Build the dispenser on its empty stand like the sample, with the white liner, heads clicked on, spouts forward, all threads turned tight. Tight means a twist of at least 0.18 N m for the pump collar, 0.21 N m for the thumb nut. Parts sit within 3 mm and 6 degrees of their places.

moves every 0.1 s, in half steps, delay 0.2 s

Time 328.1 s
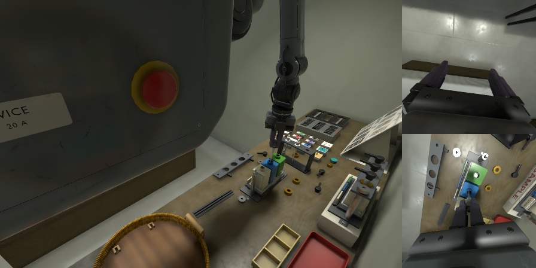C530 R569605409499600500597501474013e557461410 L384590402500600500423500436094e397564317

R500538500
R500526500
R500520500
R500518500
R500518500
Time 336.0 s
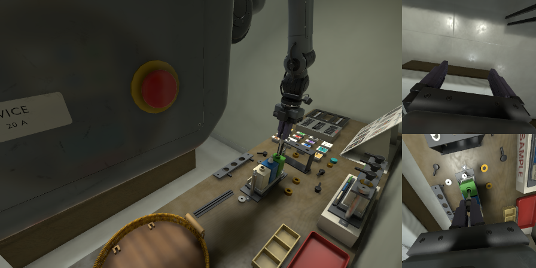C530 R580603418500600500557500418013e560459407 L384590402500600500423500436094e397564317

R500556500
R500538500
R500526500
R500520500
R500518500
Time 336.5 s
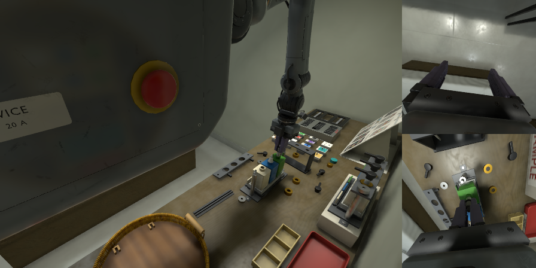C530 R580616418500600500557500418013e565471408 L384590402500600500423500436094e397564317

R500518500
R500514500
R500510500
hold
hold
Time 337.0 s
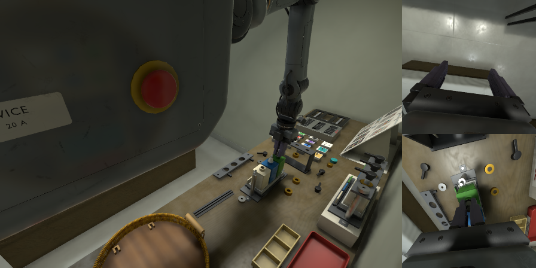C530 R580619418500600500557500418013e566475408 L384590402500600500423500436094e397564317

hold
R500502500500500500518
hold
hold
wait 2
R500500500
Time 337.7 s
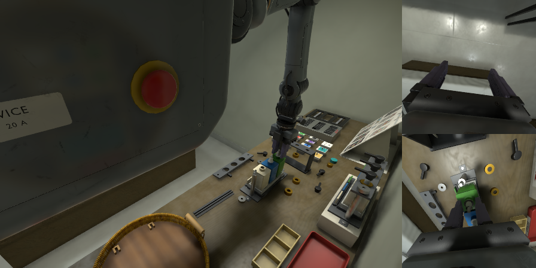C530 R580619418500600500557500418031e566475408 L384590402500600500423500436094e397564317

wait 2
R501468503
R505440508500498500500
R527446537500490500500
R544470565500482500500
R556488580500476500500
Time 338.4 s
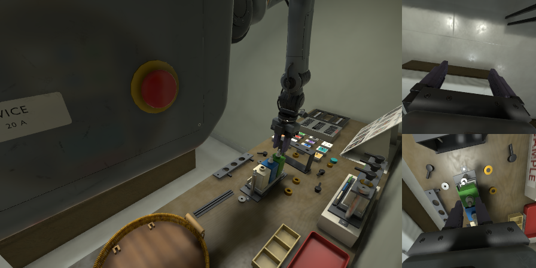C530 R583610422500600500560500420031e563468408 L384590402500600500423500436094e397564317

R560502586500474500500
R562514587500476500500
R560518586500476500500
R552518574500478500500
R542514560501484498500
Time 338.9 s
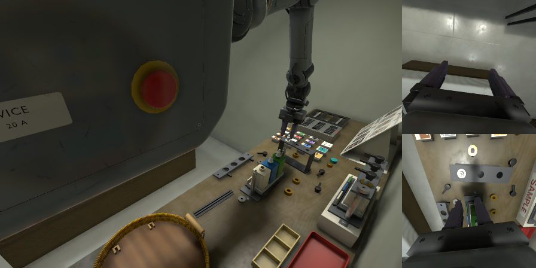C530 R601612447500600500579500438031e566480409 L384590402500600500423500436094e397564317

R524508532501492498500
R507504509
hold
hold
R501506503500498500500
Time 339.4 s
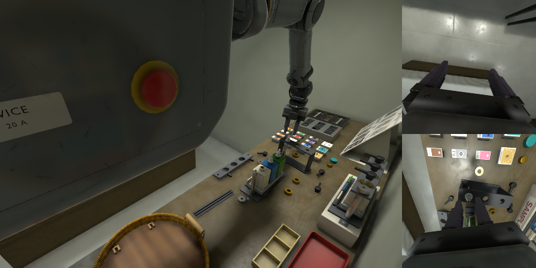C530 R605613453500600499582500442031e567489409 L384590402500600500423500436094e397564317

R502514501
R501524498
R498530499
R500530500
R500528500
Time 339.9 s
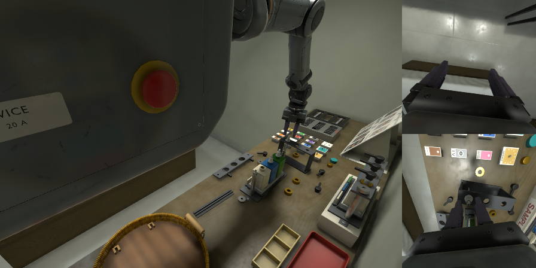C530 R605618453500600499582500443031e568495408 L384590402500600500423500436094e397564317

R500520500
R499512502
R499504502
hold
hold
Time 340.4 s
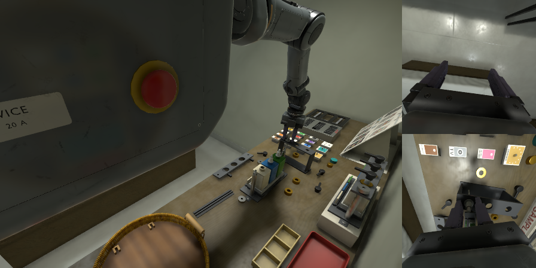C530 R605623453500600500582500443031e569501407 L384590402500600500423500436094e397564317

R500500500500500500470
hold
hold
hold
hold
hold
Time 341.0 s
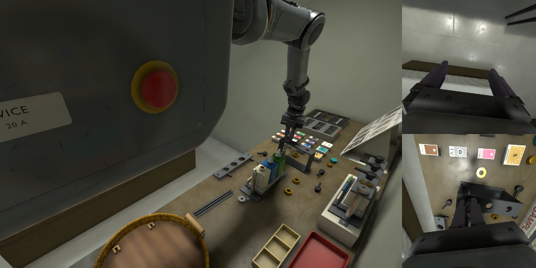C530 R605623453500600500582500443013e569500407 L384590402500600500423500436094e397564317

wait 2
R500470500
R500436500
R501410503
R500398500
R499394497
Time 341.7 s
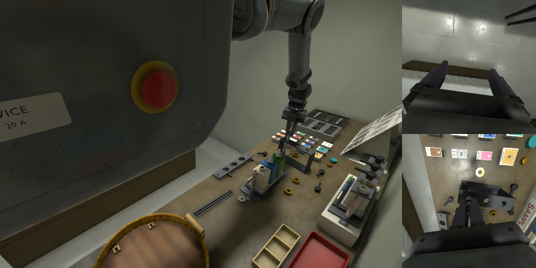C530 R605611454501600500582499443013e566486410 L384590402500600500423500436094e397564317

R496398492
R478414473
R457434450
R440462431e468420484
R433484422e469436486
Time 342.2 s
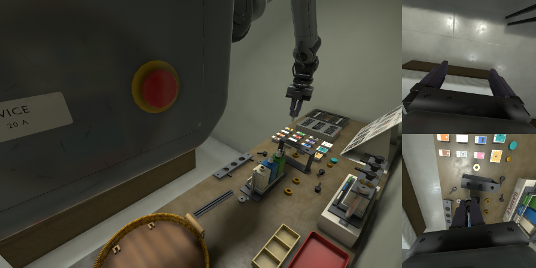C530 R599584445501600500582500443013e559460408 L384590402500600500423500436094e397564317

R431492420e473446486
R431492420e476452483
R431494420e476458483
R431494420e476462485
R430496419e480468486
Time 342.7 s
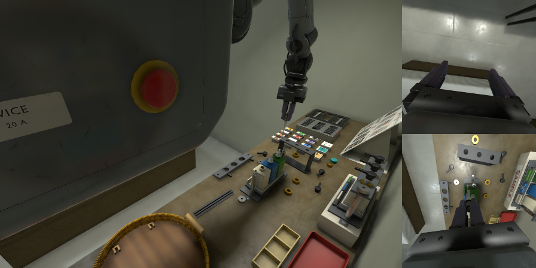C530 R581582425500600500582500443013e551444403 L384590402500600500423500436094e397564317

R431502421e487478489
R436522425e500498500
R442542432e516522510
R454552445e526540516
R469550463
